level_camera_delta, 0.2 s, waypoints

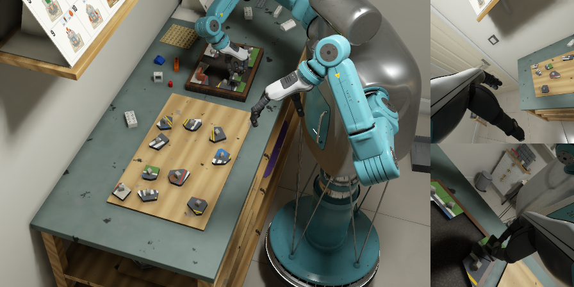R 103 1411 1722, -1 100 0, 99 1 -14, 5, tips 15 32 125, 16 60 125, 6 44 72. L 173 1034 1096, 0 100 0, 98 0 21, 96, tips 15 12 123, 21 -106 124, 4 -106 125. Base. Camera 1509, 1 72 70, 100 -2 0

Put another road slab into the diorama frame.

R519505538501503500497t500502500i500499500m500500500 L500500500
